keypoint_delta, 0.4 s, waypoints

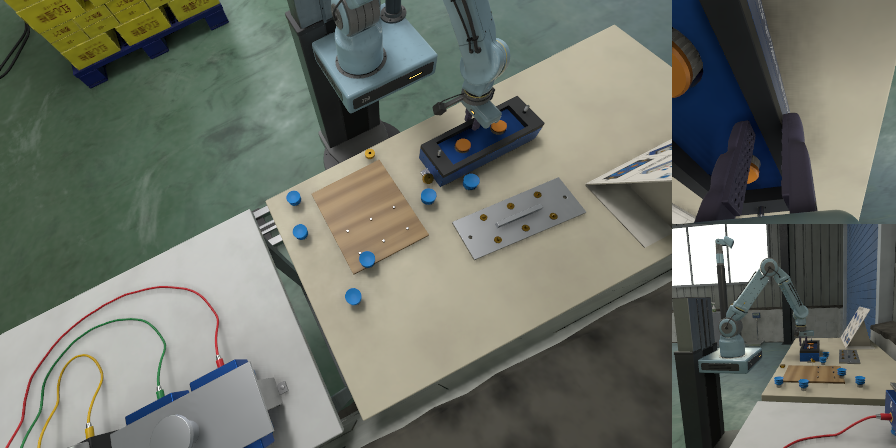R 248 767 598, 6 100 3, -44 0 90, 23. Base. Camera 837, -14 92 37, 99 15 0

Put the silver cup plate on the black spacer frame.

R515465453499499498500499498 B500500500
